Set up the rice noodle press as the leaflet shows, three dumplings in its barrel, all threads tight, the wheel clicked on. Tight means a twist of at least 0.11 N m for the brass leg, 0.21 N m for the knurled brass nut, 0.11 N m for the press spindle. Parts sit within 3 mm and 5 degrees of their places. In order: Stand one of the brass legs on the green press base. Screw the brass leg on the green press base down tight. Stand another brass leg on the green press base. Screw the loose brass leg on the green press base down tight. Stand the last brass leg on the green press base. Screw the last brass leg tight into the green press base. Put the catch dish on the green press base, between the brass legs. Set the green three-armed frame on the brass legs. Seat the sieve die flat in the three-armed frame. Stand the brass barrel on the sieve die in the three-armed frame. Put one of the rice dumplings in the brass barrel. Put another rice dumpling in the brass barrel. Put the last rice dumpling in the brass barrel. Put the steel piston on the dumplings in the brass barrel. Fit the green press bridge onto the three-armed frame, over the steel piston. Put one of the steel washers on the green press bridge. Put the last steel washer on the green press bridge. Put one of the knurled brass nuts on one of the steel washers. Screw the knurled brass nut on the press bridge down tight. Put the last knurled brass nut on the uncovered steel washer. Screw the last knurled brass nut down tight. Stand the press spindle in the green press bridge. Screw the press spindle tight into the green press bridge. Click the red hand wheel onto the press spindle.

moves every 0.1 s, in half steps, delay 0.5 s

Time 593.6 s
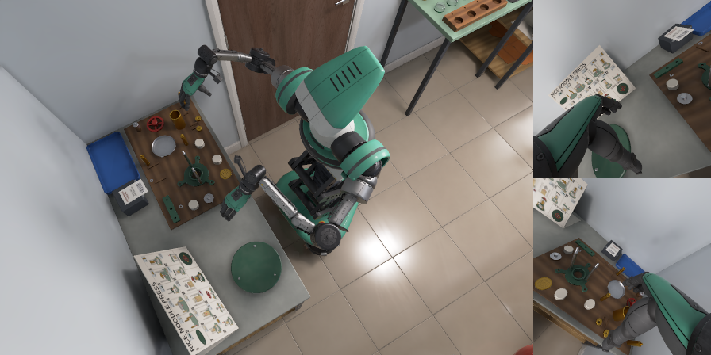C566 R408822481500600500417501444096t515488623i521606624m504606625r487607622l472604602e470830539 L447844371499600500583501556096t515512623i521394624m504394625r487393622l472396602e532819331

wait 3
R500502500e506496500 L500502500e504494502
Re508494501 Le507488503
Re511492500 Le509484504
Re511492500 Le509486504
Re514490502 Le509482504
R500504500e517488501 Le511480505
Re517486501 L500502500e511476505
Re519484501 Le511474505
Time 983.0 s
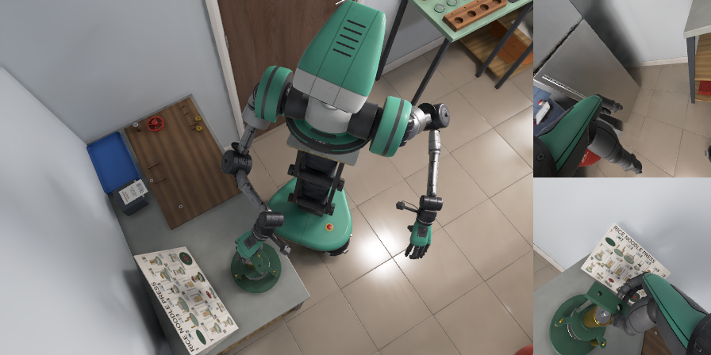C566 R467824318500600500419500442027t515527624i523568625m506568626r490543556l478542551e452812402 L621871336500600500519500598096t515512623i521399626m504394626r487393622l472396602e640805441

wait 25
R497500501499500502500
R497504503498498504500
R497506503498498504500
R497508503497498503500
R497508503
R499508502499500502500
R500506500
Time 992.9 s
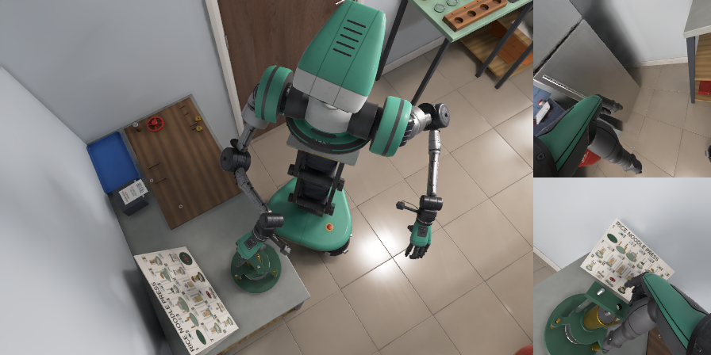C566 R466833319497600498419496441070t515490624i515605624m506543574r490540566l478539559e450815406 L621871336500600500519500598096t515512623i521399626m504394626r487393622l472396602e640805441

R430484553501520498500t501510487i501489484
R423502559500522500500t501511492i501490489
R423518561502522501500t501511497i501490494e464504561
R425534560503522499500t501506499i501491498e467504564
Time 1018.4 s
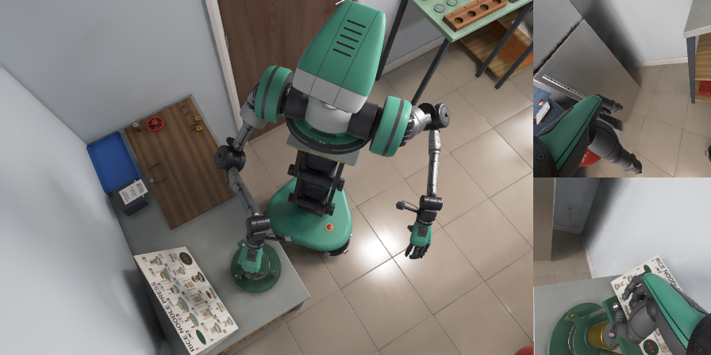C566 R470830309500600500469500405011t517529607i518566608m506544574r490540566l479539559e445811406 L621871336500600500519500598096t515512623i521399626m504394626r487393622l472396602e640805441

R413508564503534499500
R413514564500534500500
R416522562502534501500
R418532561502534501500e474496563
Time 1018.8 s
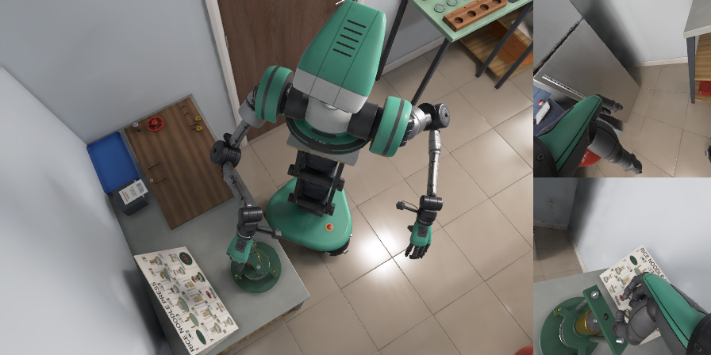C566 R457825318500600499452499412011t517529607i518566608m506544574r490540566l479539559e439811413 L621871336500600500519500598096t515512623i521399626m504394626r487393622l472396602e640805441

R418540561500534500500
R419544559500532500500
R421546560502532501500
R419546559502532501500
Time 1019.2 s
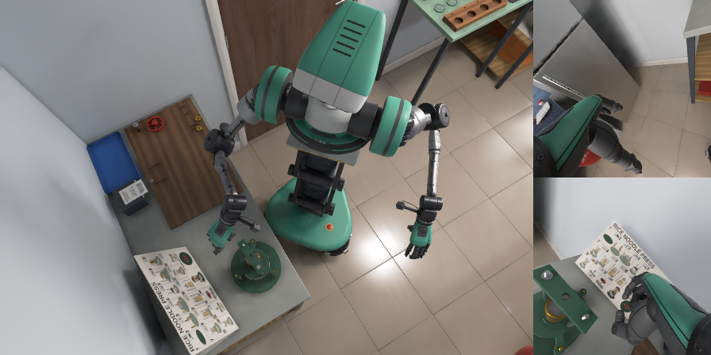C566 R439829332500600500431500427012t517529607i518566608m506544574r490540566l479539559e433812427 L621871336500600500519500598096t515512623i521399626m504394626r487393622l472396602e640805441

R419546559502532501500
R422546558499532502500
R421546560499532502500
R419546559502532501500
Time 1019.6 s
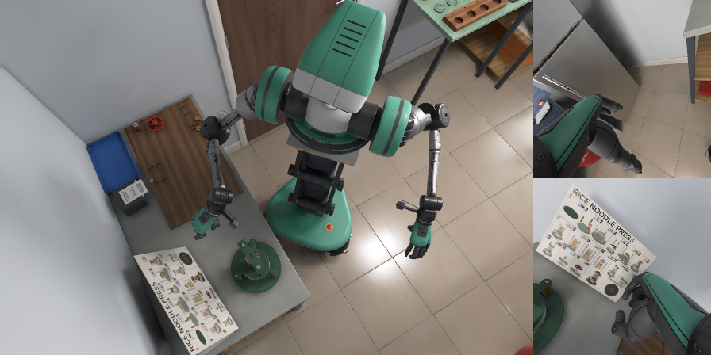C566 R421838345500600500415500447012t517529607i518566608m506544574r490540566l479539559e429812441 L621871336500600500519500598096t515512623i521399626m504394626r487393622l472396602e640805441

R419546559502532501500
R422544558500532500500e498492525
R424544557499530497500e497492518
R426542554501528492500
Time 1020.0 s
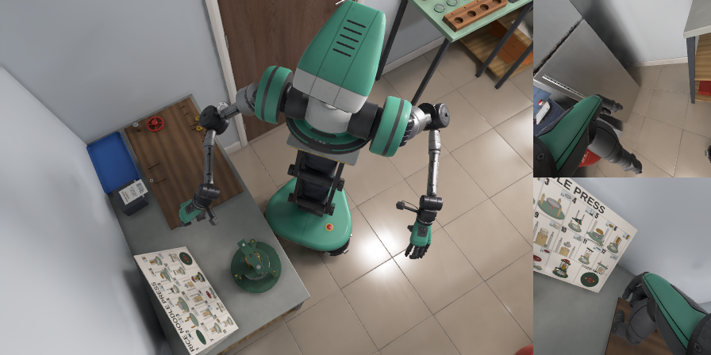C566 R403848358500600499405500469012t517529607i518566608m506544574r490540566l479539559e428810452 L621871336500600500519500598096t515512623i521399626m504394626r487393622l472396602e640805441

R431538551502528486500
R435534547499526482500
R439532544497524477500
R442530541496522472500
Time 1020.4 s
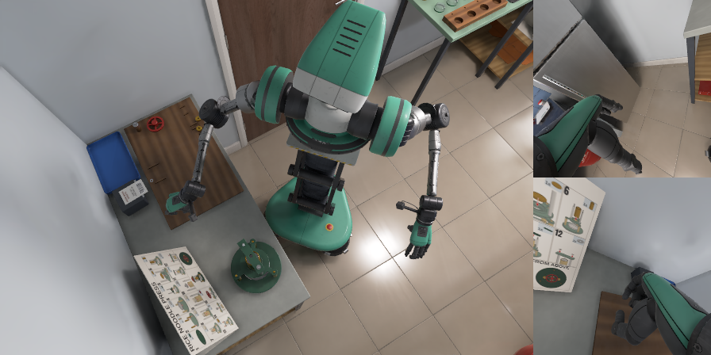C566 R386859370502600500400502492012t517529607i518566608m506544574r490540566l479539559e428809457 L621871336500600500519500598096t515512623i521399626m504394626r487393622l472396602e640805441

R448528537496518474500
R454524533496516479500
R466516525498514484500
R478510517498510490500
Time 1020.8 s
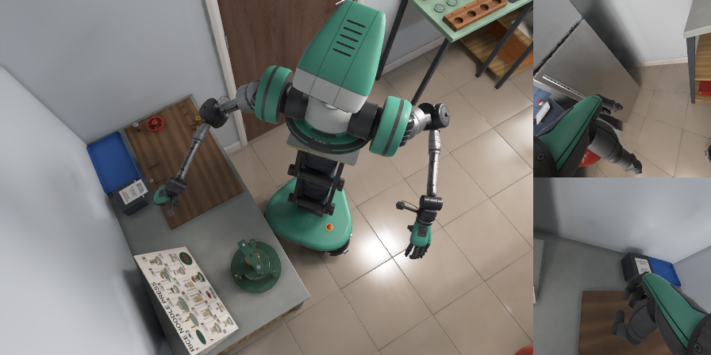C566 R372867381516599498402516511012t517529607i518566608m506544574r490540566l479539559e428809456 L621871336500600500519500598096t515512623i521399626m504394626r487393622l472396602e640805441

R490506509500504496500
hold
hold
hold
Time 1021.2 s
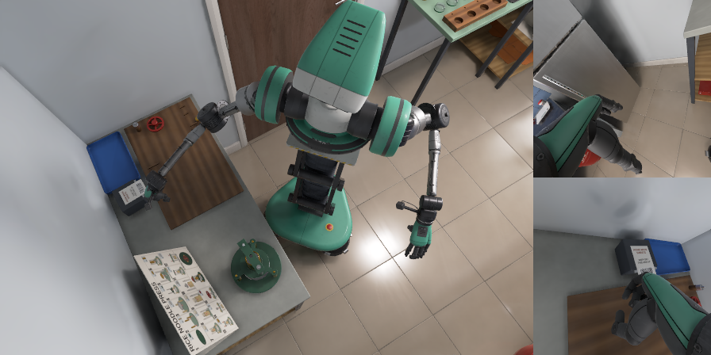C566 R363872387533594492409534522012t517529607i518566608m506544574r490540566l479539559e426808450 L620871336500600500519500598096t515512623i521399626m504394626r487393622l472396602e640805441

B498498500
B494493500
B489486501
B484480501
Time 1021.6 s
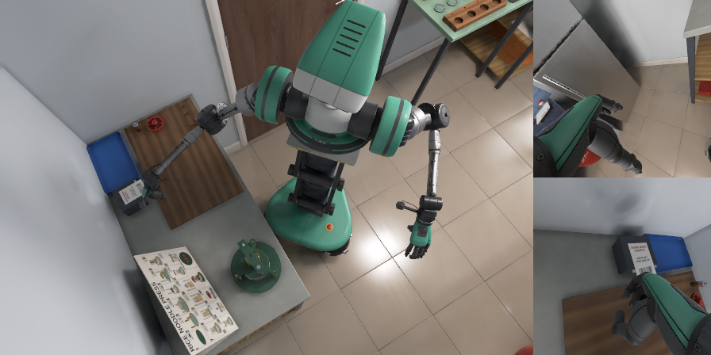C566 R362873388535593491410536524012t517529607i518566608m506544574r490540566l479539559e426808449 L621871336500600500519500598096t515512623i521399626m504394626r487393622l472396602e640805441

B480475500
B477471500
B475469501
B475469501
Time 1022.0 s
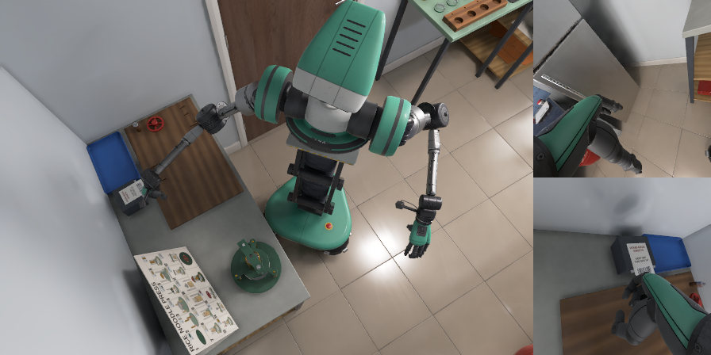C566 R360873391534594492410535524012t517529607i518566608m506544574r490540566l479539559e424808452 L619871339500600501519500598096t515512623i521399626m504394626r487393622l472396602e638805445

B475470501
B477472501
B480475501
B485480500
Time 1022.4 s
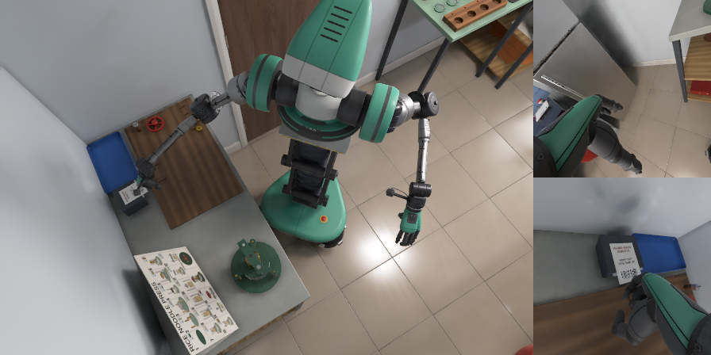C566 R352873405535593491410536524012t517529607i518566608m506544574r490540566l479539559e416808465 L611871353500600500519500598096t515512623i521399626m504394626r487393622l472396602e630805458

B490487500
B495494500
hold
hold
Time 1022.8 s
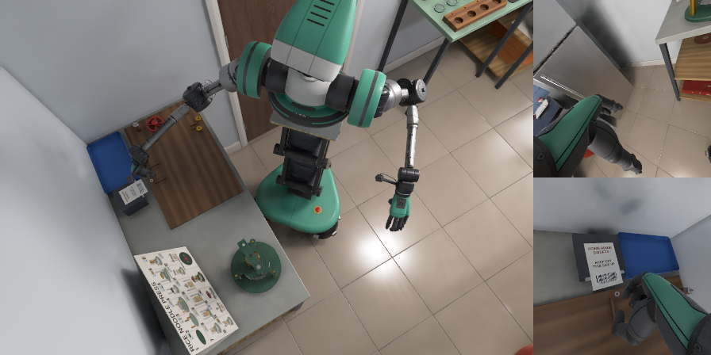C566 R344873418535593491410536523012t517529607i518566608m506544574r490540566l479539559e408808478 L603870367500600500518500598096t515512623i521399626m504394626r487393622l472396602e622805472

hold
hold
hold
hold
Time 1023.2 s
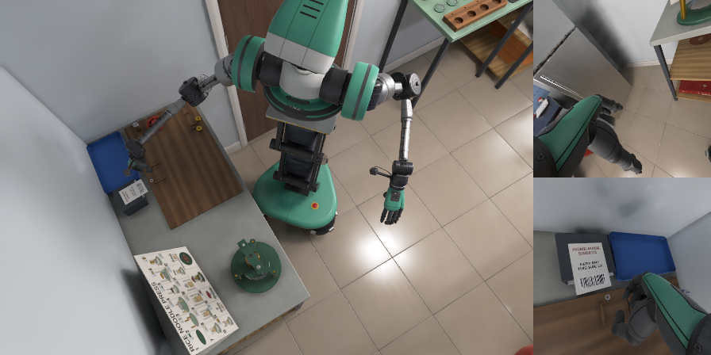C566 R341873422535593491410536523012t517529607i518566608m506544574r490540566l479539559e406808482 L601870371500600500518500598096t515512623i521399626m504394626r487393622l472396602e619805476

hold
hold
R503512499
R502526501
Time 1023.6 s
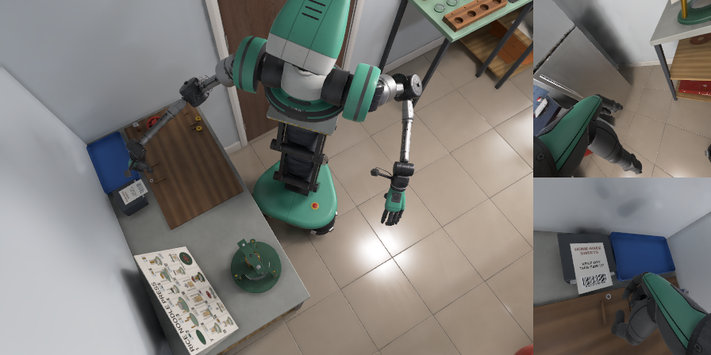C566 R342873422535593491410536523012t517529607i518566608m506544574r490540566l479539559e406808482 L601871371500600500518500598096t515512623i521399626m504394626r487393622l472396602e620805476

R502540501
R501548498
R503552497
R504550500
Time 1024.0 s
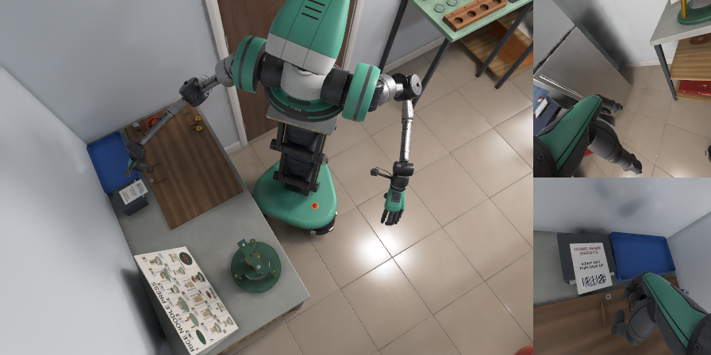C566 R342874421535593491410536523012t517529607i518566608m506544574r490540566l479539559e406808482 L601871371500600500518500598096t515512623i521399626m504394626r487393622l472396602e620805476

R504542500
R502532501
R500516500
hold
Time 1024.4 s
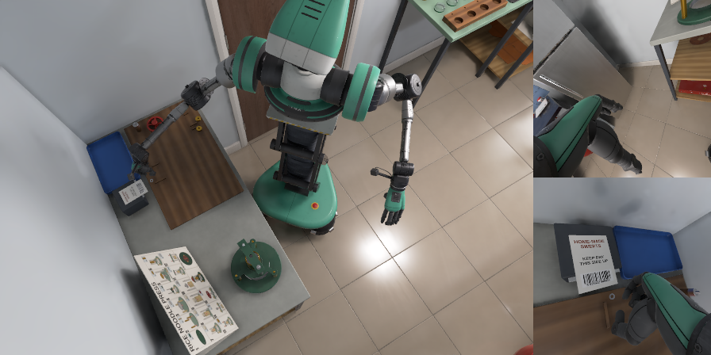C566 R342884421535593491410536523012t517529607i518566608m506544574r490540566l479539559e408811478 L601871371500600500518500598096t515512623i521399626m504394626r487393622l472396602e620805476

hold
hold
hold
hold
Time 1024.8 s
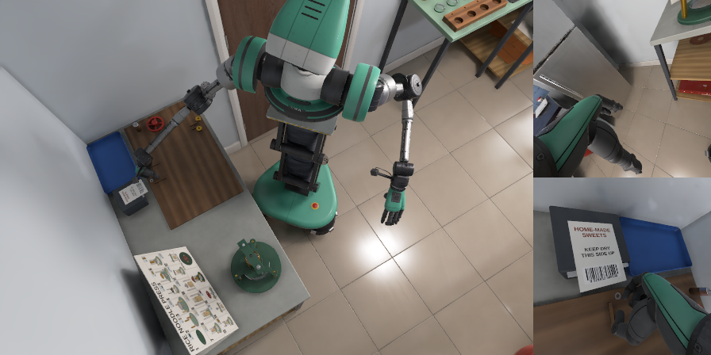C566 R343891421535593491410536523012t517529607i518566608m506544574r490540566l479539559e409812475 L601871371500600500518500598096t515512623i521399626m504394626r487393622l472396602e620805476

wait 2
R501508498501500503500
R503516499502500505500
R505522498501500507500
R504526500501500509500
R503524499501500507500
R501518498
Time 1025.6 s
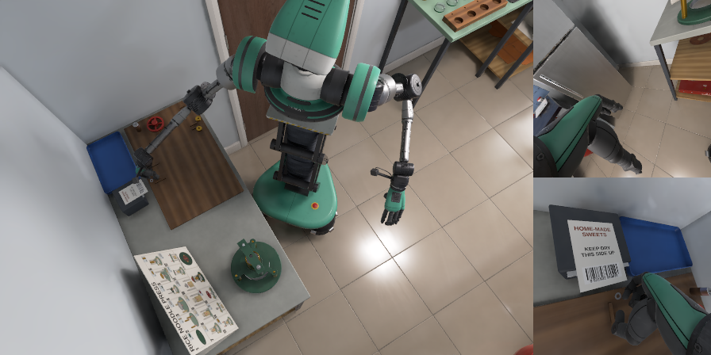C566 R343892421534594492409535524012t517529607i518566608m506544574r490540566l479539559e410812475 L601871371500600500518500598096t515512623i521399626m504394626r487393622l472396602e620805476

R501512498
R500508500
R500504504
R502504510
